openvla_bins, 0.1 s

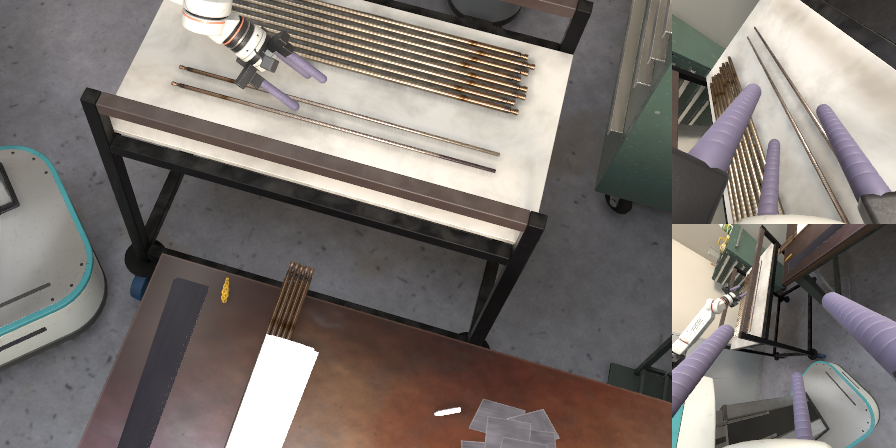R -726 75 1373, 84 -3 54, 26 89 -36, 116. L -56 -270 1764, 74 49 46, -55 83 0, 76. Camera 2278, 4 -46 -89

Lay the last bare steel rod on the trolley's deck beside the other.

128 128 128 128 128 128 255 122 118 119 128 127 128 255
